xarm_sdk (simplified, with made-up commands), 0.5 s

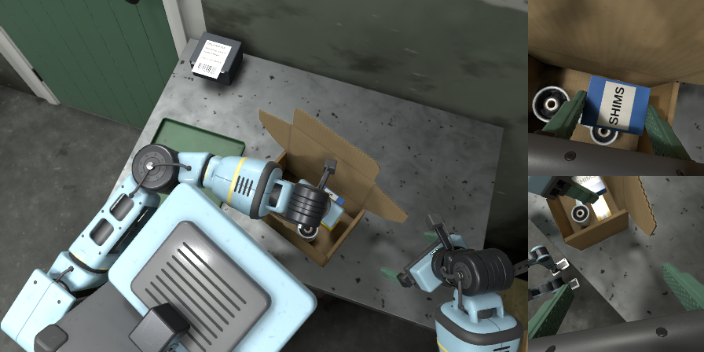R 552 -281 224, 13 42 -90, 95 -30 0, 110. L 585 -72 135, 45 -2 -89, -7 -100 -1, 71. Base. Camera 209 -174 1161, 31 23 -92, 57 -82 -1
right.set_servo_cartesian([552.4, -281.3, 224.1, 180.0, -25.8, 72.5])
right.set_gripper_position(850)
left.set_servo_cartesian([585.1, -72.0, 134.6, -179.4, -26.7, -4.5])
left.set_gripper_position(546)
base.move(0.0, 0.0, 0.0)

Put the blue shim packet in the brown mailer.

right.set_servo_cartesian([552.3, -281.3, 224.3, 179.9, -25.8, 72.5])
left.set_servo_cartesian([588.8, -73.3, 111.9, -179.2, -26.6, -4.6])
left.set_gripper_position(538)
base.move(0.1, 0.0, 0.0)
